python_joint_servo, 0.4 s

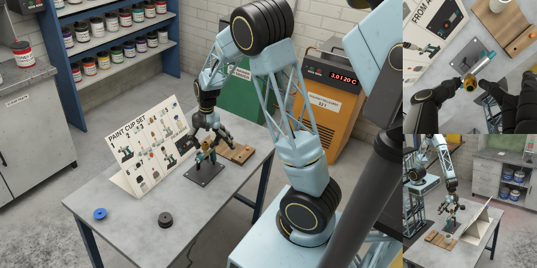R joints -1 24 -23 122 15 37 104, 568 -169 183, 0 0 -100, -72 -70 0, 38, tips 0 -31 176, 30 116 165, 0 30 178, -30 113 166. Torso joints 500. Base. Camera -54 656 1064, 48 -62 -62, -78 -63 2
arm.servo_j([-0.023, 0.413, -0.403, 2.122, 0.259, 0.654, 1.815])
arm.gripper.move(0.038)
arm.move_thumb(0.000, -0.031, 0.176)
arm.move_index(0.030, 0.116, 0.165)
arm.move_middle(0.000, 0.030, 0.178)
arm.move_ring(-0.030, 0.113, 0.166)
torso.move(0.500)
base.move(0.000, 0.000, 0.000)

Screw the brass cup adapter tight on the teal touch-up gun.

arm.servo_j([0.126, 0.393, -0.231, 2.121, 0.152, 0.645, 1.190])
arm.gripper.move(0.037)
arm.move_thumb(0.000, -0.032, 0.175)
arm.move_index(0.030, 0.124, 0.157)
arm.move_middle(0.000, 0.029, 0.178)
arm.move_ring(-0.030, 0.124, 0.157)
